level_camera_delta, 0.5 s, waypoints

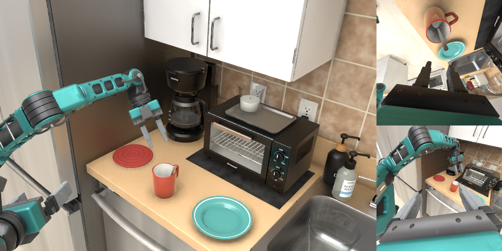R -291 519 594, 11 25 96, 94 -33 -2, 94. L -80 619 972, 41 81 -41, 90 -30 32, 39. Camera 838, 1 50 87, 100 -3 0

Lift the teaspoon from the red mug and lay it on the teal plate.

R500500500 L530539511486439530499
